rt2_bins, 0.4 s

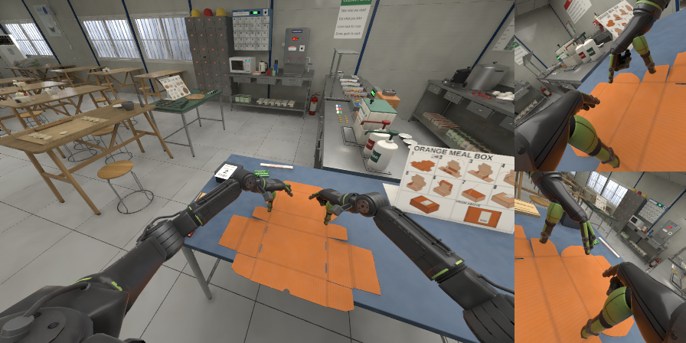R 619 -79 79, 9 23 -97, 78 58 21, 71, tips 15 -12 123, 15 105 124, 6 43 75, -10 40 66, -21 39 59. L 615 77 80, 9 -24 -97, -77 60 -22, 96, tips 15 13 123, 21 -106 124, 4 -106 125, -13 -107 122, -28 -104 102. Base. Camera 108 25 625, 76 23 -61, 29 -96 0

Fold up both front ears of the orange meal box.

0 69 101 133 114 109 179 67 128 128 128 128 128 128 128 128 128 128 128 128 128 128 128 71 158 133 142 109 78 0 128 128 128 128 128 128 128 128 128 128 128 128 128 128 128 128 128 128
